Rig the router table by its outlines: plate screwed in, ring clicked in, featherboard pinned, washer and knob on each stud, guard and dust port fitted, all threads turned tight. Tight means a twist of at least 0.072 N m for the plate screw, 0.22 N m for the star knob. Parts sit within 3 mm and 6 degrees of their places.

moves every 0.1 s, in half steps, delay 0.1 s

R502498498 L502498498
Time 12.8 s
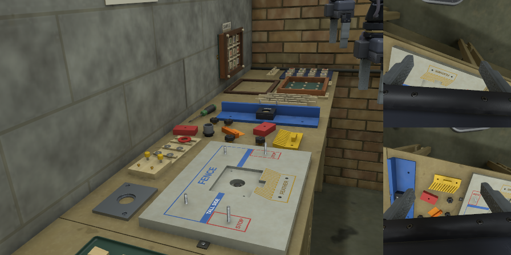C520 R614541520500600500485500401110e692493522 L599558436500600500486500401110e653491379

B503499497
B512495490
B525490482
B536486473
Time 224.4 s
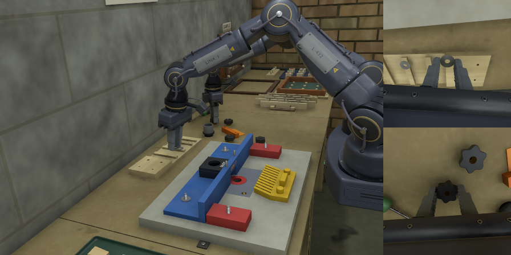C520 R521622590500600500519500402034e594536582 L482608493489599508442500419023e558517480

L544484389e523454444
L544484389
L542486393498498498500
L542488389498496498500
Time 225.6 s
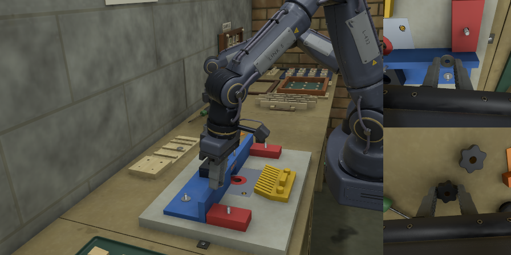C520 R521622590500600500519500402034e594536582 L508602421488599507447500415023e573495440

L521524452
L508526482
L504518496
L502504500
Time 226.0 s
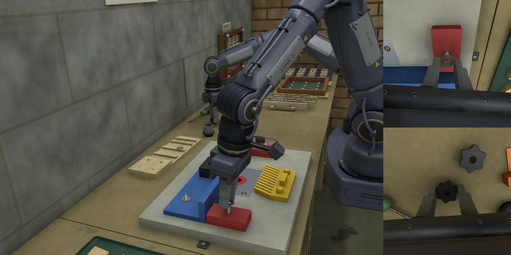C520 R521622590500600500519500402034e594536582 L512608412488599507448500415023e571497434

hold
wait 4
L502500502
hold
hold
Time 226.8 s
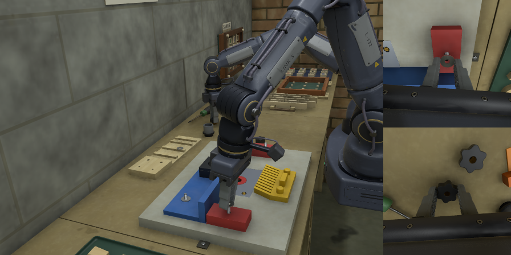C520 R521622590500600500519500402034e594536582 L512608412488599507448500415023e571497434

hold
L500502502500498500500
L500506502
L500508500
L502510500
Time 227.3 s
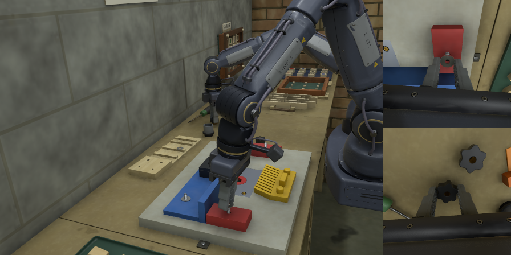C520 R521622590500600500519500402034e594536582 L511609413488599507448500414023e570497435

L502516500
L502520500
L502512500
hold
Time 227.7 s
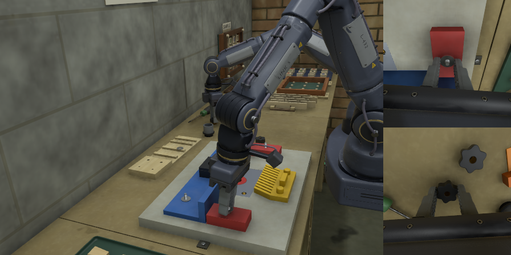C520 R521622590500600500519500402034e594536582 L511612413488599507448500414022e567499435

hold
L502500500500500500510
L502500500500500500509
hold
hold
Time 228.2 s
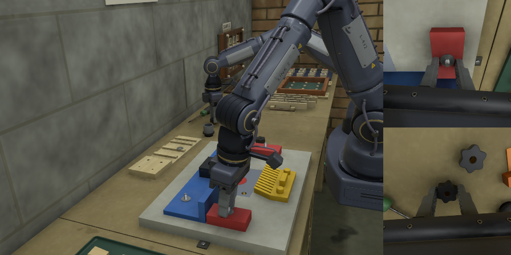C520 R521622590500600500519500402034e594536582 L511613413488599507448500414032e567499435

L502492500e500500508
L502476498e510494506
L500460506500500500505e524488504
L498450518e532484507
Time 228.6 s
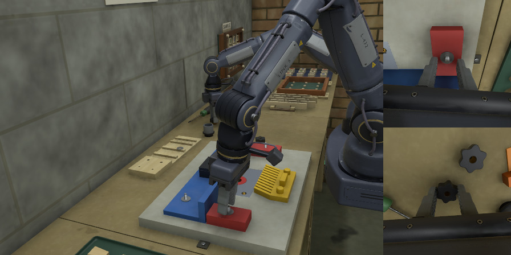C520 R521622590500600500519500402034e594536582 L511609413488599507448500414031e568498436

L491456544500502500500e526488516
L481472578500506500500e511494532
L474488600500506500500e497500546
L472498610500506500500e489506556
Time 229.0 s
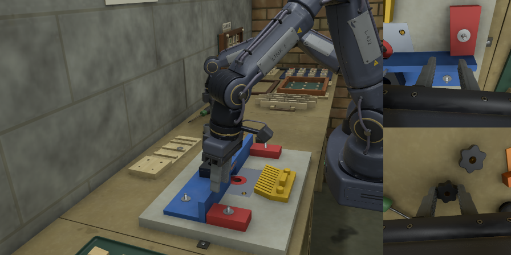C520 R521622590500600500519500402034e594537582 L508602425489599507446500416036e574495439

L472502614502506500500e485510560
L472504614502506500500e483514562
L472506612500506500500e483518564
L474508610500506500500e483522564
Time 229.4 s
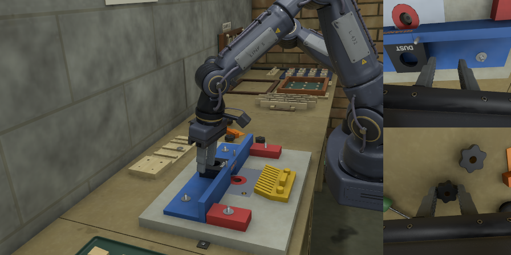C520 R521622590500600500519500402034e594536582 L502602450489599508443500418036e571497452

L474508610502506502500e483524562
L472508610502506502500
L472510612500506500500
L472512610500506500500
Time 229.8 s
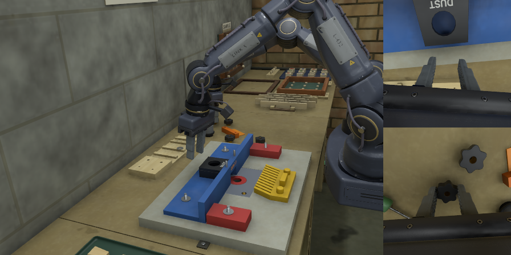C520 R521622590500600500519500402034e594536582 L496605474489599508439500421036e568502466

L472512610502506500500
L472512610502506500500
L472512608500506502500
L472514610500508502500e479560560
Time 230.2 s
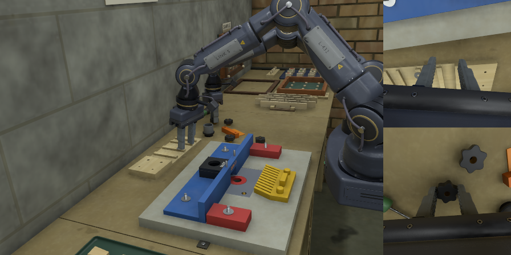C520 R521622590500600500519500402034e594536582 L490608499490599508436500424036e564511478

L474520604e475564556
L476524590502504500500e473564544
L483526568502504500500
L489528538
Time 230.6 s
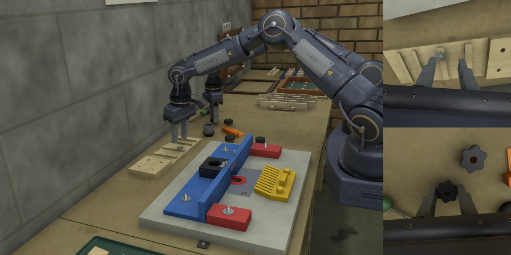C520 R521622591500600500519500402034e594536582 L484613521491599509432500426036e560524490

L496520512
L500508500
hold
hold
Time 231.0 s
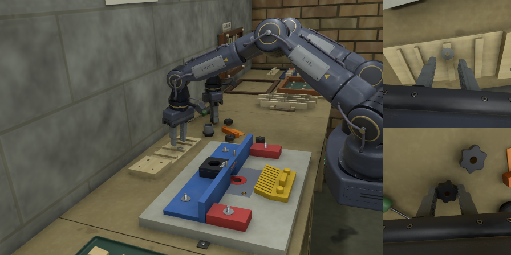C520 R521622591500600500519500402034e594536582 L483616524490599509432500427036e557529493

hold
hold
hold
L502500496
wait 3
L502508498
L504518498500502500500
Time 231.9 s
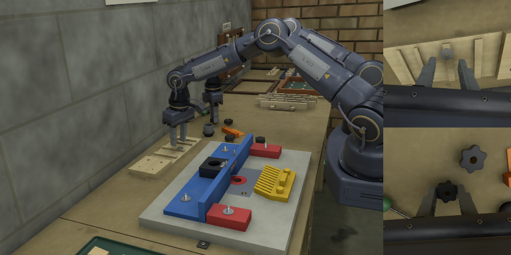C520 R521622591500600500519500402034e594536582 L483616524490599509432500427036e557529492

L504524498
L502522498
L500512498
hold
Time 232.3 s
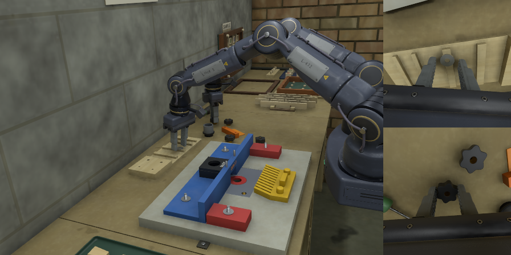C520 R521622591500600500519500402034e594536582 L484621524491599509431500427036e557531493

hold
L502498500500500502464
hold
hold
